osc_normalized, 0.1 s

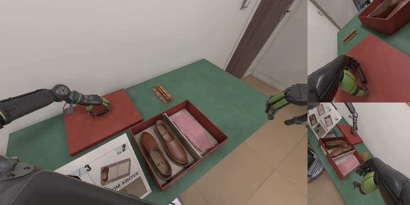R 388 -298 311, 0 -1 -100, 34 94 -1, 26, tips 15 26 124, 21 67 125, 4 67 125, -13 68 121, -28 70 109. L 427 417 50, 2 -3 -100, -67 74 -4, 72, tips 15 -3 124, 21 -90 125, 4 -91 126, -13 -91 121, -27 -91 109. Base. Head 14 49. Camera 97 20 622, 63 16 -76, 25 -97 0

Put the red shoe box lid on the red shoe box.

[0.000, 0.000, 0.000, 0.000, 0.000, 0.000, 0.45, 0.000, 0.000, 0.000, 0.000, 0.000, 0.000, 0.000, 0.000, 0.000, 0.000, 0.000, 0.000, 0.000, 0.000, 0.000, -0.002, -0.004, -0.004, 0.000, 0.000, 0.000, -0.51, 0.000, 0.000, 0.000, 0.000, 0.000, 0.000, 0.000, 0.000, 0.000, 0.000, 0.000, 0.000, 0.000, 0.000, 0.000, 0.000, 0.000, 0.000, 0.000, 0.000]
